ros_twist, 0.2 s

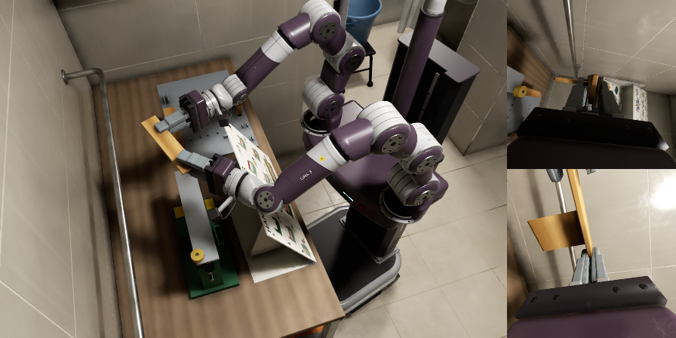R 565 -210 397, 100 8 -2, 2 1 100, 7. L 562 -88 396, 49 -87 0, 1 1 100, 28. Base. Camera 733 525 1170, -30 -52 -80, -85 53 -3

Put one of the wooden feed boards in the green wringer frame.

right_twist: {linear: {x: 0.000, y: 0.000, z: 0.000}, angular: {x: 0.00, y: 0.00, z: 0.00}}
right_gripper: {position: 0.000}
left_twist: {linear: {x: 0.025, y: -0.042, z: 0.001}, angular: {x: -0.01, y: -0.02, z: -0.02}}
left_gripper: {position: 0.028}
cmd_vel: {linear: {x: 0.000, y: 0.000}, angular: {z: 0.00}}
